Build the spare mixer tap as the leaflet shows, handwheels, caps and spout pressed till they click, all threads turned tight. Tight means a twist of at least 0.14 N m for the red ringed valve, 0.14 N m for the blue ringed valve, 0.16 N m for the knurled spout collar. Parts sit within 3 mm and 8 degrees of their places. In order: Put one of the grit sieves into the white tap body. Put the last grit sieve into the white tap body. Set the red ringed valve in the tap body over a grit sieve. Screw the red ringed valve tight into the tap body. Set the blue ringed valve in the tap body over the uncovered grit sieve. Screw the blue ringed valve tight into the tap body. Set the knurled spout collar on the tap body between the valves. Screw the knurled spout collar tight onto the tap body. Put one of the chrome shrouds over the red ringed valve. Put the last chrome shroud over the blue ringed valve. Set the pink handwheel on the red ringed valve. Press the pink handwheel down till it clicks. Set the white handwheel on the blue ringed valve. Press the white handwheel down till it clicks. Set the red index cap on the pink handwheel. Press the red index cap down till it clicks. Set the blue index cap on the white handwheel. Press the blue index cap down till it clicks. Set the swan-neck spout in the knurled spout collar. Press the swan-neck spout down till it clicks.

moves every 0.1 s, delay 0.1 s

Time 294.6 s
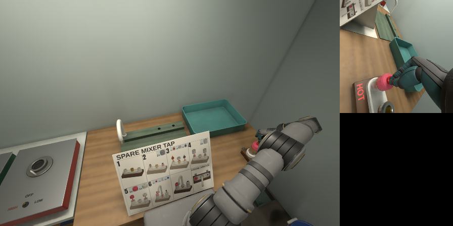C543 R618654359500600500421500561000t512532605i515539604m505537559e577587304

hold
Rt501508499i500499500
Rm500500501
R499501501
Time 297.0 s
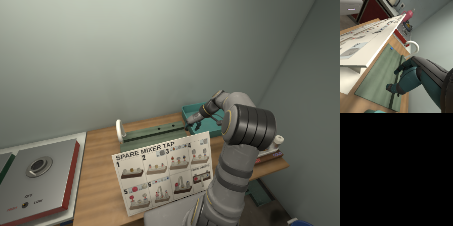C543 R523639367499600510401500487019t512517604i513562605m505537562e540558300

R429503491503479501500
R429505490502479501500
R430508489502479501500
R430510488502480501500
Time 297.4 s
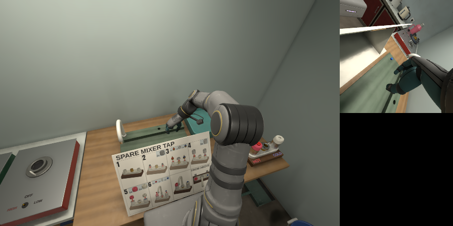C543 R499641364496599512407500463019t512517604i513562605m505537562e535559302

R431513487502481502500
R432515486502482502500
R433519485502482502500
R434523484502483502500
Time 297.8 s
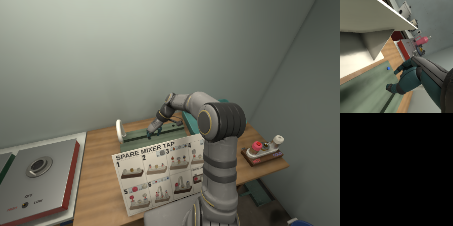C543 R475646360491599513418500443019t512517604i513562605m505537562e529563309

R436528484502484502500
R439533484502485502500
R445540484502486502500
R451545485502487501500e468533521
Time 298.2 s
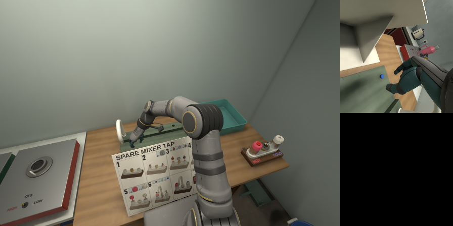C543 R454657354487598513429500429019t512517604i513562605m505537562e520571317

R463547488501489501500e471533518
R474544492501492501500
R486535496501495501500
R494523498501497501500
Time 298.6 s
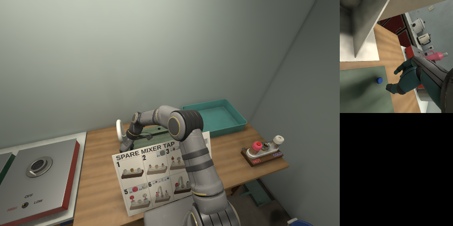C543 R444672351485598512437500422019t512517604i513562605m505537562e511582322

R499512499
hold
hold
hold
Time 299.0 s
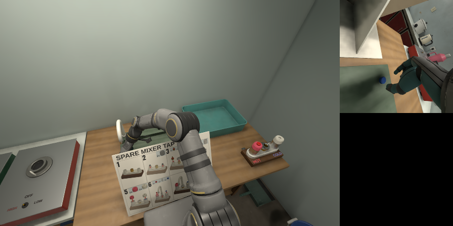C543 R443675351485598513438500421019t512517604i513562605m505537562e511584323

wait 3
R501499500
hold
hold
R501506500
R501512500500499500500
R501520500
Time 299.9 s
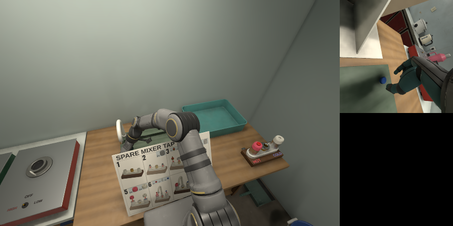C543 R443677351485598512439500421019t512517604i513562605m505537562e511585324

R500523500
R500521500
R500515500
hold
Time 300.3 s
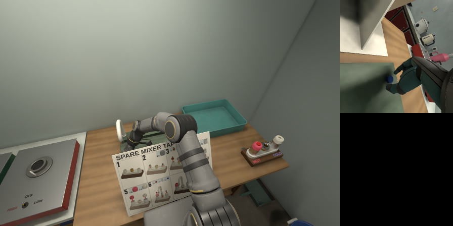C543 R443684350484598512439500421019t512517604i513562605m505537562e510589325

R501503500
hold
R501500500t500503500i499498500
Rt500505500i499496500
Rt500505500i500496500
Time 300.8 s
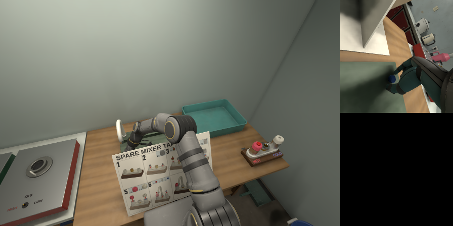C543 R443685350485598512439500421018t513518604i513561605m505537562e509590326

Rt500505500i500496500
Rt500504500i500496500
Rt500504500i500496500
Rt500504500i500495500
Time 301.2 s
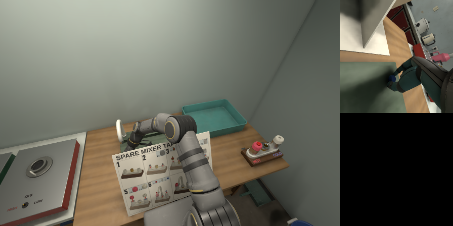C543 R443685350484598512439500421010t513524605i513556605m505537562e510590326

Rt500504500i500495500
Rt500503499i500497499
Rt500507498i501493498m500500498
Rt501511496i502490496m500500497
hold
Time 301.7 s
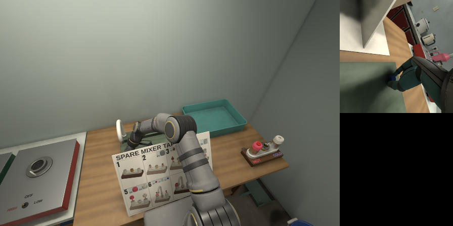C543 R443684350484598512439500421007t513526605i513554605m506537561e510590326

Rt501511497i502489497m500500497
hold
Rm500500497
hold
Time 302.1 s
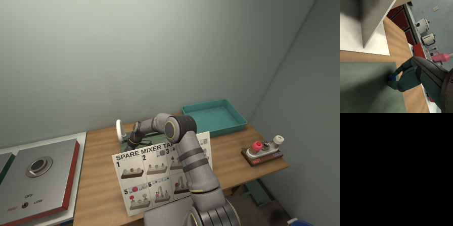C543 R443685350484598512439500421006t513526604i513553605m506537556e510590326

hold
R501492501499501500500m500500498
R503484503499502500500
R511471509500505500500
R521463516500507500500m500501498
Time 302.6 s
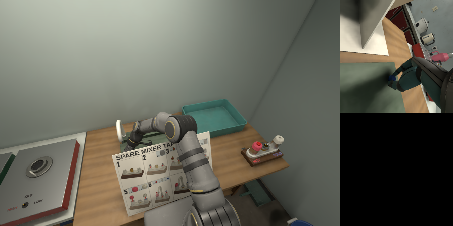C543 R444682351485598512438500422006t513526604i513553605m506537555e511587325

R532458525500510501500
R540459530500513500500
R546462533500515500500
R549464533500516500500
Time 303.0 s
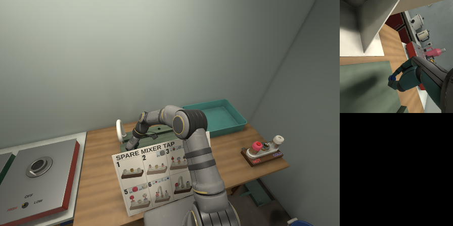C543 R454668359486598514429500430007t513526604i513553605m506538553e520578322

R552466532499517500500
R554468531500518500500
R556469528500519500500
R557470527500520500500
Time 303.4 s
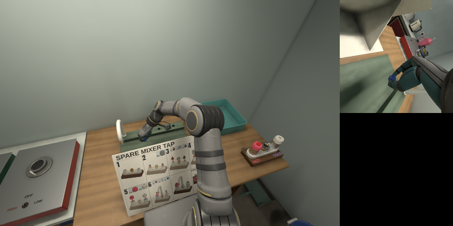C543 R471657370489598517416500445007t513526604i513553605m506538553e529571318

R558471524500521500500e518483483
R559472522499521500500
R561473520500522500500t502511497
R562474518500523500500
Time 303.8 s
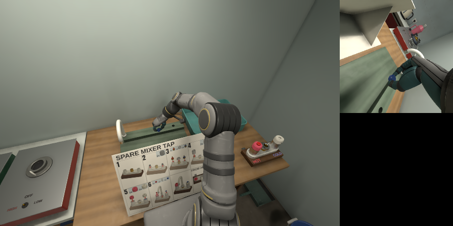C543 R491647378493598519406500467007t513526604i513553605m506538553e535565312

R563475515500523500500
R563476512500524500500
R564476510500524500500
R565477508500525499500
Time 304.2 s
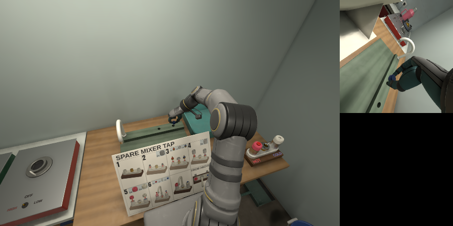C543 R515638383499598520400499498007t513526604i513553605m506538553e540561306

R565479505500525499500
R566481503500525500500
R567482500500525500500
R567483498500525500500
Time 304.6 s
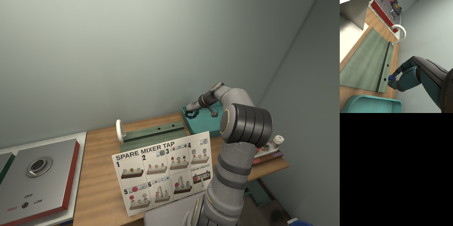C543 R534632385504598520403500523007t513526604i513553605m506538553e543559300

R567485496500525500500
R567487495500525500500
R568489493500525500500
R568491492500525499500
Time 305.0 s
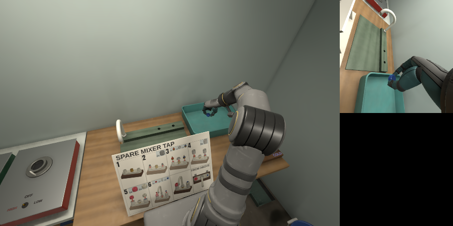C543 R557627383509598518414499550007t513526604i513553605m506538553e546557296

R568493490500525499500
R567495489499525500500
R568498488500524500500
R568500488500523500500
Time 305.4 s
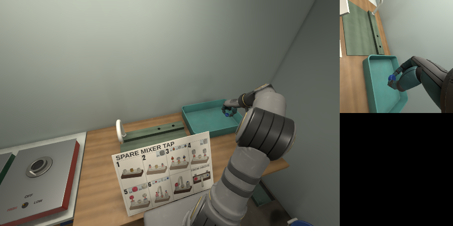C543 R580624380514598514432500573007t513526604i513553605m506538553e550558295

R568502488500523499500
R567505487500522500500
R567508487500521500500
R566511487500521500500
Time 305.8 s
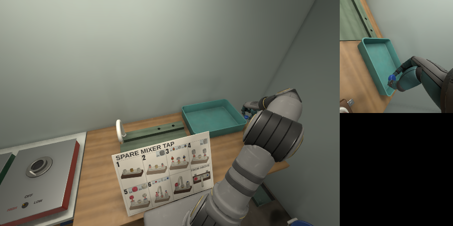C543 R603625375517598509453499588007t513526604i513553605m506538553e556562297

R566515488500520499500
R565518490500519499500
R564523491500518499500
R562527492500517499500
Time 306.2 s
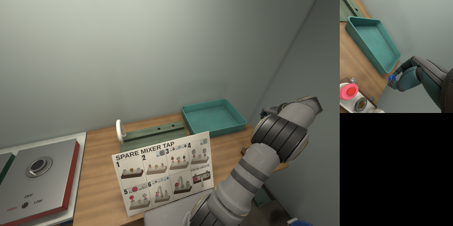C543 R625630371518598505474500597007t513526604i513553605m506538553e566570300

R559533493500516499500
R554537494500514499500
R543539497500512500500
R531538499500509500500
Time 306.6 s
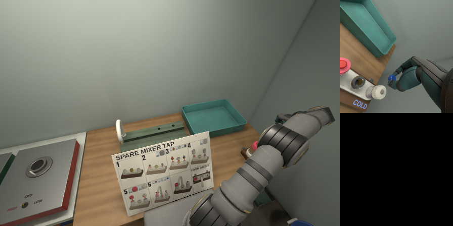C543 R645641368519598501492500600007t513526604i513553605m506538553e576583303

R518531500501507499500
R509522500
R503512501500502499500
hold
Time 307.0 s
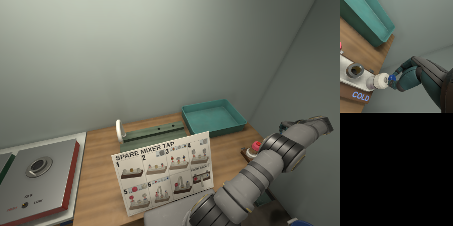C543 R652651368520598500500500600007t513526604i513553605m506538553e579590303

hold
hold
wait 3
R498499500
hold
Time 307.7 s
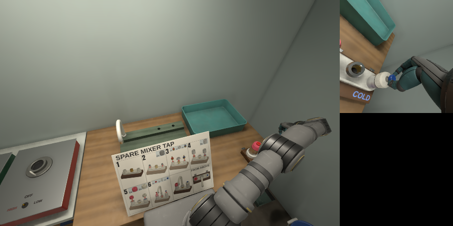C543 R652652368520598500500500600007t513526604i513553605m506538553e579590304

hold
R499500501
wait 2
R500500501
R500502501
